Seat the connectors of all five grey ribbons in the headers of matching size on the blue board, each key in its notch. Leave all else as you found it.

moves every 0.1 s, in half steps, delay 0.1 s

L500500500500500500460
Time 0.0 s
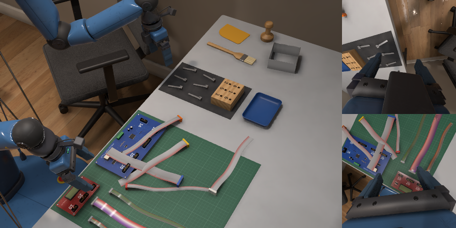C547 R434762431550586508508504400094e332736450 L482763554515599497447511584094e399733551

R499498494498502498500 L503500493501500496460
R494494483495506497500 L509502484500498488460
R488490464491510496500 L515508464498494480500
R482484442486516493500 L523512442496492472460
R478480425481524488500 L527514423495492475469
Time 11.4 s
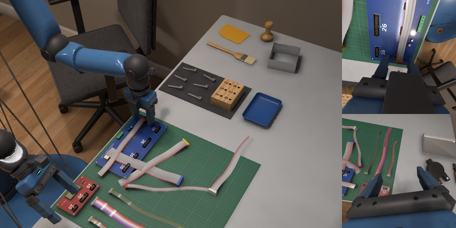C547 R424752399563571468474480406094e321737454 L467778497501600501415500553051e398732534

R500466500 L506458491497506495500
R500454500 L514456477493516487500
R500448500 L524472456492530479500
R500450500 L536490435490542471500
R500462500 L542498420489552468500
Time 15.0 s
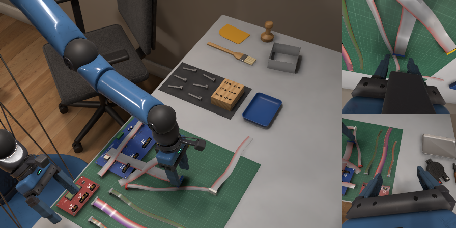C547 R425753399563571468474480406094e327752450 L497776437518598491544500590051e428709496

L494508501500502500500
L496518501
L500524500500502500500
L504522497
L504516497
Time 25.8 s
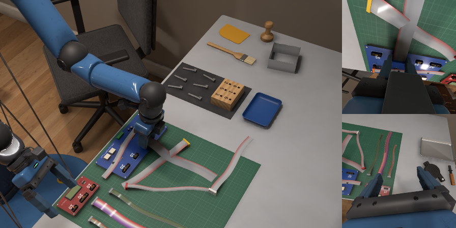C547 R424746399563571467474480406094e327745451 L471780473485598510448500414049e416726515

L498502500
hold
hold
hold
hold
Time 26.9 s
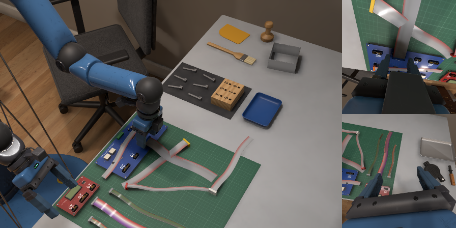C547 R424746399563571468474480406094e327745451 L471776473493600504448500415049e411731519

L500498500
hold
L500500500500500500500
hold
L498500500500500500460
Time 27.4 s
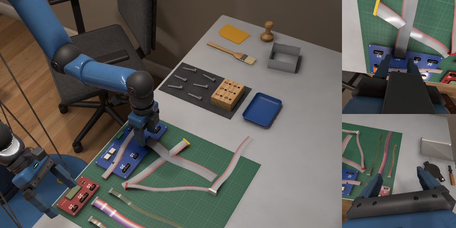C547 R424746399563571468474480406094e327745451 L471775473500600500447500415049e409733521

L498500500500500500460
L500500500500500500460
L500500500500500500460
L500500500500500500470
hold
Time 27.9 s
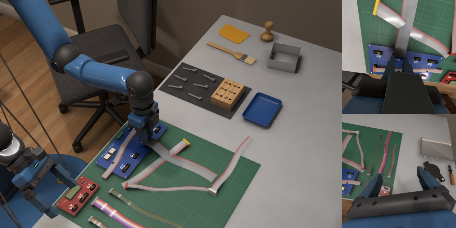C547 R424746399563571468474480406094e327745451 L471775473500600500447500415009e409733521

hold
L500498500
L500500500
L500506500
L500512500
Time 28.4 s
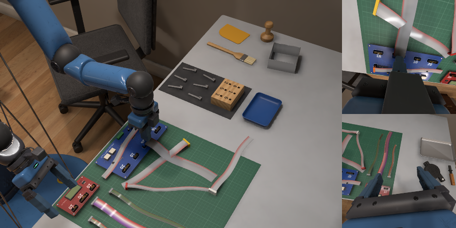C547 R424746399563571468474480406094e327745451 L471776473500600500447500415000e409733521

L500514500
L500514500
L498516500
L500522500
R504502499 L500528500
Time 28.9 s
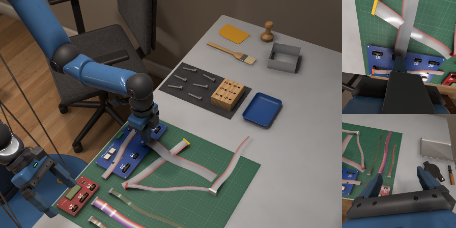C547 R424746400563571467474480406094e327745451 L471777473500600500447500415000e408733521

L500532500
L500530500
hold
hold
L500510500
L500496500
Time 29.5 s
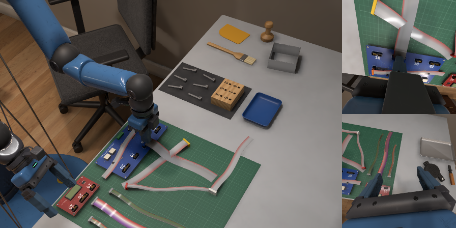C547 R424746400563571467474480406094e327746451 L471778473500600500447500415000e408733521

L500492500
hold
L498494500
hold
hold
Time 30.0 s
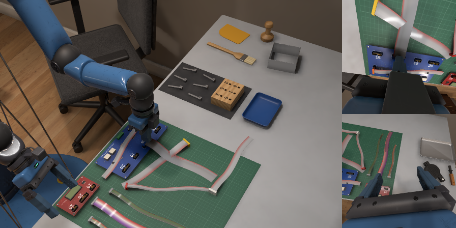C547 R424746399563571467474480406094e327746451 L471777473500600500447500415000e408733521

hold
hold
L500502500
L500500500
hold
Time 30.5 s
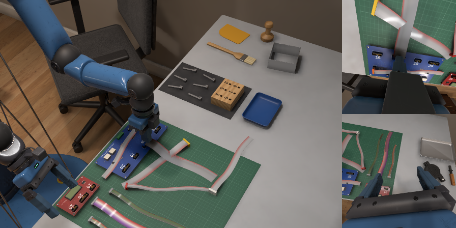C547 R425746399563571468474480406094e327745450 L471777473500600500447500415000e409733521

hold
hold
L498478490494498493531
L495456475489492488500
L489464455482486483500
L485484436478480482500
